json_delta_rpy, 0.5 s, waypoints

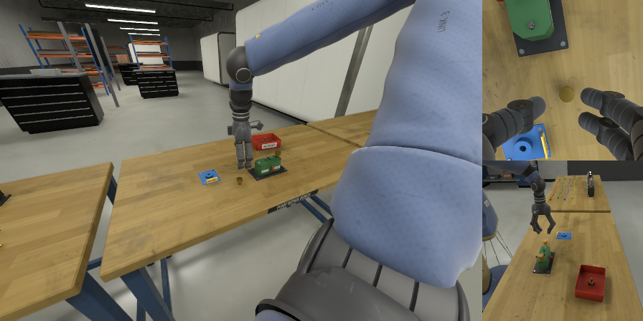R 518 -501 114, 0 -2 -100, -83 56 -1, 38, tips 0 -31 177, 15 30 178, -15 30 178. Camera 115 -72 477, 59 -62 -52, -73 -69 0

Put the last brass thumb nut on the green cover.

{"arm": {"position": {"x": 3.1, "y": 11.3, "z": -44.0}, "rotation": {"roll": 0.5, "pitch": 0.2, "yaw": 37.5}, "thumb": {"thumb_x": 0.0, "thumb_y": 0.0, "thumb_z": 0.1}, "index": {"index_x": 0.0, "index_y": 0.0, "index_z": 0.2}, "middle": {"middle_x": 0.0, "middle_y": 0.0, "middle_z": 0.1}}}
